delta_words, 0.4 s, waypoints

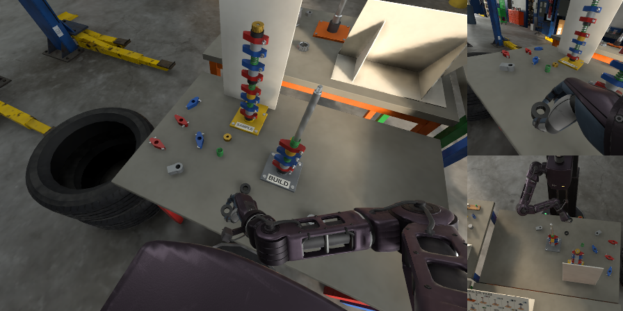R -17 560 160, -50 87 4, 8 0 100, 17, tips 12 18 104, 13 59 105, 6 37 55, -8 34 50, -18 33 45. Base. Head 24 59. Camera 1335, 0 85 52, 100 0 0

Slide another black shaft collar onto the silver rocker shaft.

R right 25 up 84 away 48 ccw 1 close 15t502520495i503480493m500501498r500500498l500500498 B500500500
